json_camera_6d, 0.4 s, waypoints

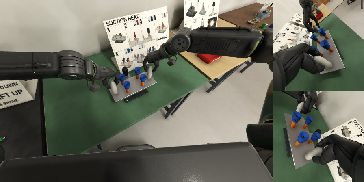R 71 -113 532, -1 54 84, -92 -33 21, 22, tips 12 21 105, 20 57 106, 6 55 106, -8 36 47, -18 35 43. L -112 -28 476, 0 55 84, -68 61 -40, 21, tips 13 -22 104, 20 -56 105, 6 -54 105, -8 -34 52, -18 -33 47. Base. Camera 510, 0 -54 -84
{"right": {"position": [0.071, -0.113, 0.532], "rotation": [-0.389, 0.773, -0.502, -0.921, -0.331, 0.206], "gripper": 0.022, "thumb": [0.012, 0.021, 0.105], "index": [0.020, 0.057, 0.106], "middle": [0.006, 0.055, 0.106], "ring": [-0.008, 0.036, 0.047], "little": [-0.018, 0.035, 0.043]}, "left": {"position": [-0.112, -0.028, 0.476], "rotation": [0.731, 0.571, -0.374, -0.682, 0.613, -0.398], "gripper": 0.021, "thumb": [0.013, -0.022, 0.104], "index": [0.020, -0.056, 0.105], "middle": [0.006, -0.054, 0.105], "ring": [-0.008, -0.034, 0.052], "little": [-0.018, -0.033, 0.047]}, "base": [0.000, 0.000, 0.000]}

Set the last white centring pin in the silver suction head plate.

{"right": {"position": [0.072, -0.112, 0.532], "rotation": [-0.748, 0.555, -0.363, -0.663, -0.626, 0.409], "gripper": 0.008, "thumb": [0.013, 0.022, 0.105], "index": [0.019, 0.052, 0.105], "middle": [0.004, 0.049, 0.104], "ring": [-0.008, 0.035, 0.047], "little": [-0.018, 0.034, 0.043]}, "left": {"position": [-0.112, -0.028, 0.476], "rotation": [0.454, 0.747, -0.486, -0.891, 0.378, -0.252], "gripper": 0.006, "thumb": [0.014, -0.034, 0.101], "index": [0.019, -0.050, 0.103], "middle": [0.005, -0.046, 0.102], "ring": [-0.008, -0.034, 0.049], "little": [-0.018, -0.034, 0.044]}, "base": [0.000, 0.000, 0.000]}
